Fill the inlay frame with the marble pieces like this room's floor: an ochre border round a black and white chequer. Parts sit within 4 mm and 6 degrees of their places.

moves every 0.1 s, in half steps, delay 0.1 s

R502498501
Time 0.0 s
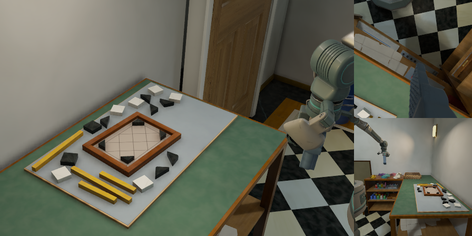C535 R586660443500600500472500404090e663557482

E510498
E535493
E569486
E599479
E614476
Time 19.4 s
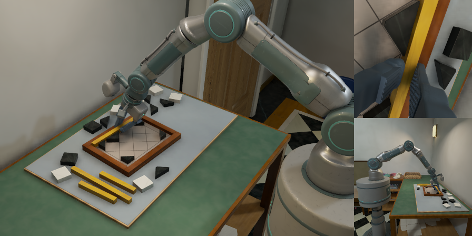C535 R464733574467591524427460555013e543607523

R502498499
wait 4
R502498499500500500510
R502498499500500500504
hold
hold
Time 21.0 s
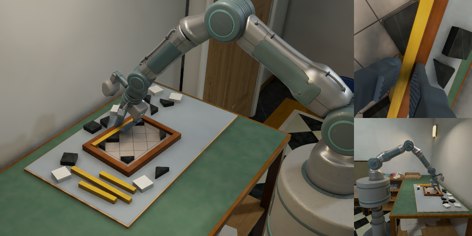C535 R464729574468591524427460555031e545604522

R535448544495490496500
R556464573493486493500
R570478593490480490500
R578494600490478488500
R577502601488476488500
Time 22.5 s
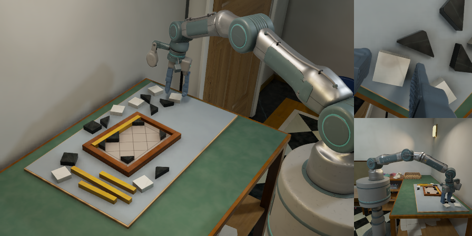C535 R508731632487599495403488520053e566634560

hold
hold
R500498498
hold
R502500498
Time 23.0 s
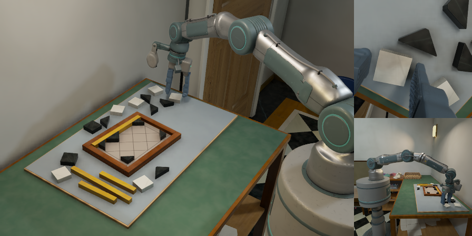C535 R508731632487599495403488520053e566634560

R502504500
R504510499
R502516500
R502518498
R501518496
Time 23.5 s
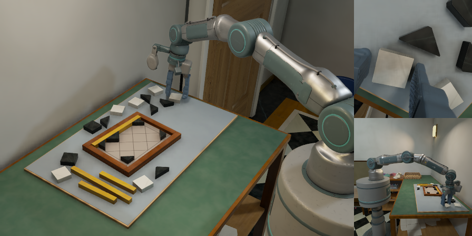C535 R508734633487599495403488520053e566637561

R503510495
R503504495
hold
hold
R501496496500502500485
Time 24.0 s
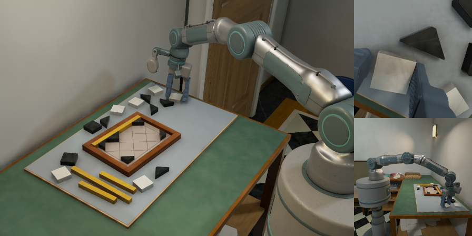C535 R508737633487599495403488520053e566638561

hold
hold
hold
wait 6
R501496496
R503496493
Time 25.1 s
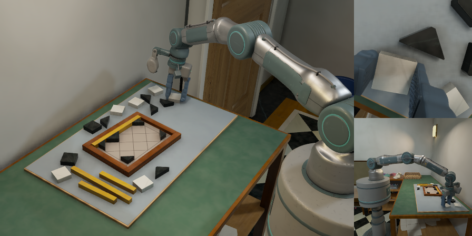C535 R508736633487599495403488521045e566638561

hold
R501496496
hold
R502492498
R501470496
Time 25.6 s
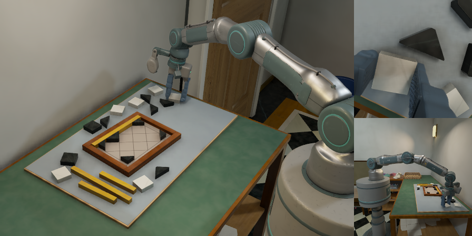C535 R508736632487599495403488521045e566638561

R501448494
R491438475500496500500
R478444452500492500500
R460456422500486500500
R450468403500484500500
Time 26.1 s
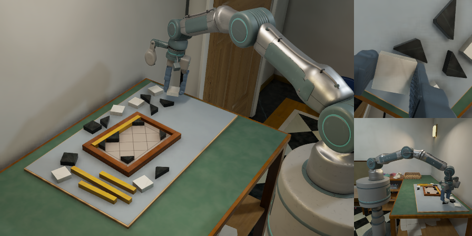C535 R504724624486599495402487516045e564623556

R447484393500482500500
R447492392500482500500
R446498390498482500500
R446496393498484500500
R448496393498484500500
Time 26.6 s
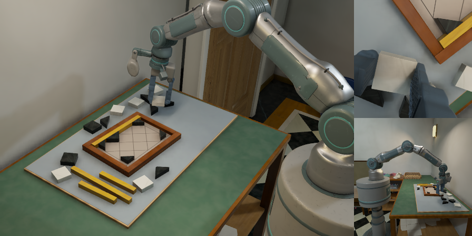C535 R491723599487599493401487502045e557613545

R449498394500482500500
R451504404500484500500
R460512417498486500500
R472522441498490500500
R482528464500494500500
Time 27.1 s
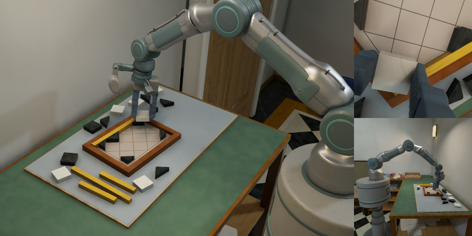C535 R478725574489599491402488487045e548609532

R492520483
hold
hold
hold
R502496498
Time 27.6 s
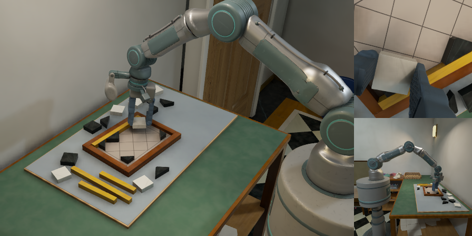C535 R476728572489599491402488486045e547611531

hold
R502500500
R502504502
R502510502
R502514500
R502518498500500500509
R500520498
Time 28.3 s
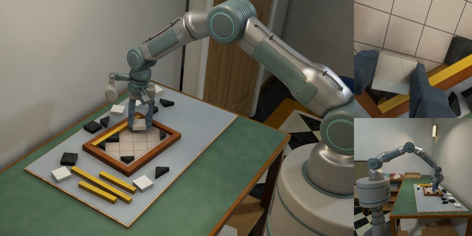C535 R476731573489599491402488486045e546612532

R500514498
R500506498
R502500498500500502510
R502500498
hold
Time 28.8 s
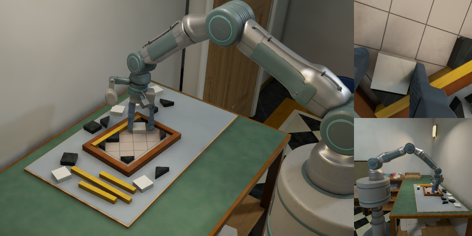C535 R476734572488599491402487486056e545614532

hold
hold
R502496498500500500492
hold
hold
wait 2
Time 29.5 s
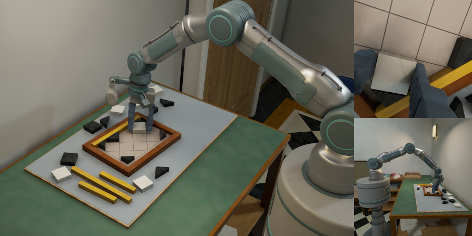C535 R476734572488599491402487486048e546614533

hold
hold
R500498500
hold
R502500500
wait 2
R500474498502500500504
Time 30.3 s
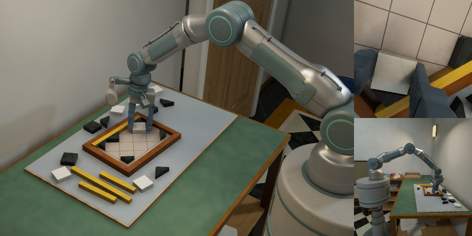C535 R476735573488599491402487486048e545615533

R499452494502498500475
R498448473500492498500
R498462447501482496500
R495476412501470496500
R495482387501460494500
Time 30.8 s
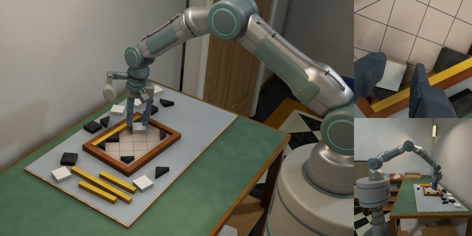C535 R475726566491599491403489478024e546608529

R495490374502456494500
R494494375502456494500
R495498375502456495500
R493496375503456495500
R493498376503456495500
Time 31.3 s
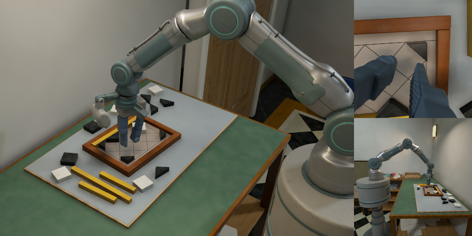C535 R473724530500600492421495439023e541599508

R495498379504456495500
R495504390503460497500
R498514404500466497500
R500524433500476497500
R501528460500486497500
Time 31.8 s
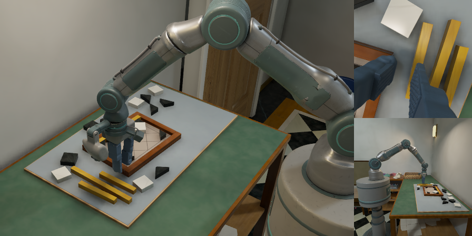C535 R471728504505600496445500416023e537599493

R501518483500494500500
hold
hold
R503496501
hold
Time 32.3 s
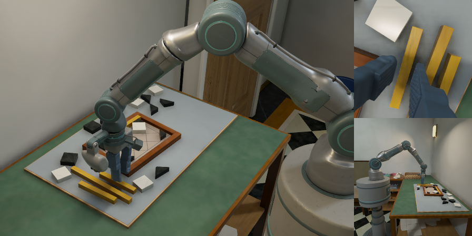C535 R471730502506600496447500415023e536601492

hold
hold
R504496502
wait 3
R500514500
R500530500
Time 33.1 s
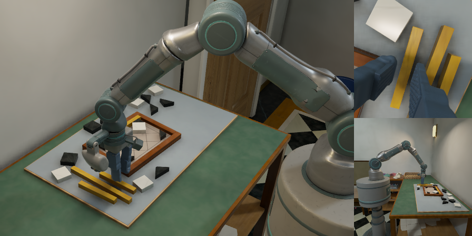C535 R471730502506600496447500415023e536601492

R503534501
R503524501
R504514502
R502508503
hold
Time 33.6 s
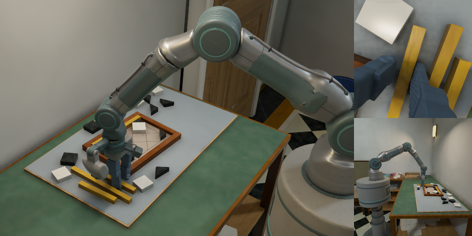C535 R471737502506600496447500415023e533605492

hold
R503496501500500500486
hold
hold
hold
hold
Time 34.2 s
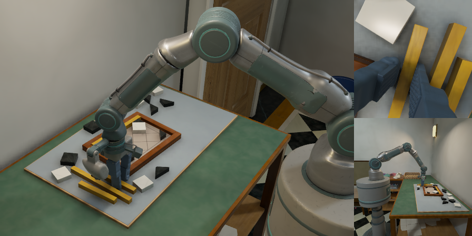C535 R471738502506600496447500415015e533606493

hold
hold
hold
R504474500
R505450504
R510436527
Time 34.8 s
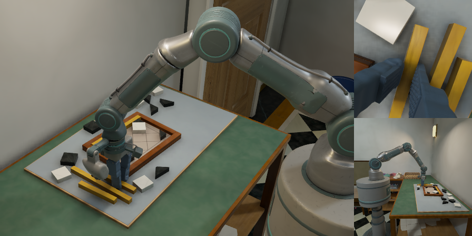C535 R471735502506600496447500415014e535603492

R519442554500502500500
R531456589
R540470617500504500500
R544484630500506500500
R544492628500506500500
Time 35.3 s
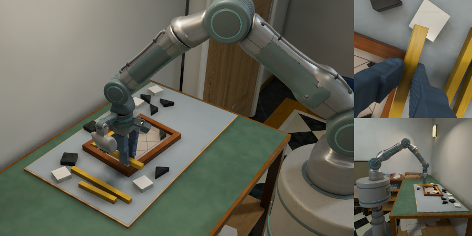C535 R478724523505600495446499416014e542596505

R543498627502504499500
R543498628502504499500
R543498631502504499500
R543500626502504499500
R539506614503504500500
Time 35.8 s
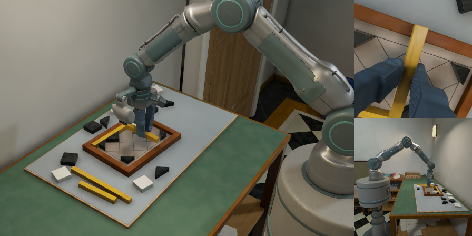C535 R488724553505600495442499418014e547598519

R534512599503504500500
R525524568
R515528541502502499500
R508520517
hold
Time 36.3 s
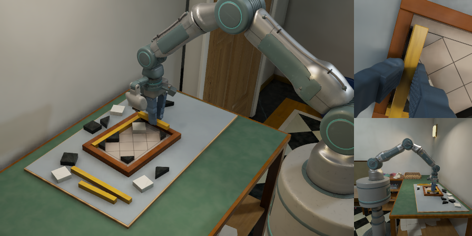C535 R495729575506600495440499420014e550606532

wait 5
R500498497
hold
hold
hold
R500502497
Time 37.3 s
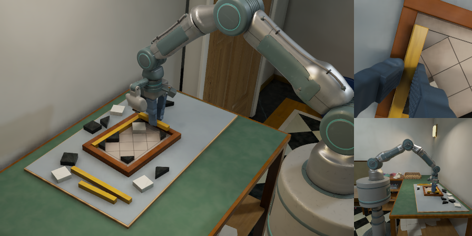C535 R495730576506600496440500420014e550606532

R500508497
R502512499
R502512499
R502512499
R503512498500502500509
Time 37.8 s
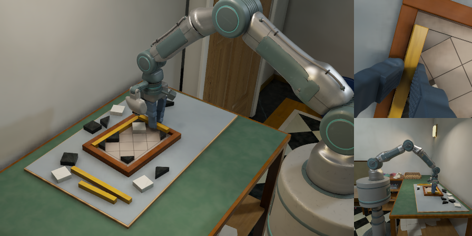C535 R495733576506600496440500420014e549608533

R503508498
R502504499
hold
hold
R502498499
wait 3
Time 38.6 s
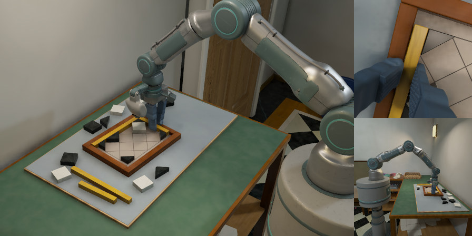C535 R495735576506600496439500421015e549610533

R502498499500500500510
R502498499500500500503
hold
hold
hold
hold
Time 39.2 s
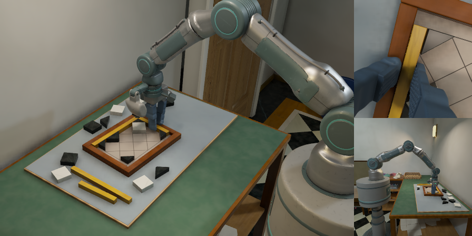C535 R495735576506600496439500421017e549610533

hold
hold
R500476497500500500504
R501452502500498503520
R506446521498494504500
R512462546498490504500
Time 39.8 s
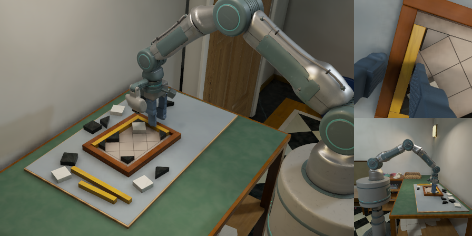C535 R495728577504600495441499420037e551605533

R517476577496484505500
R521484600496478508500
R526490612495476510500
R524496611494476510500
R521506600496478509500
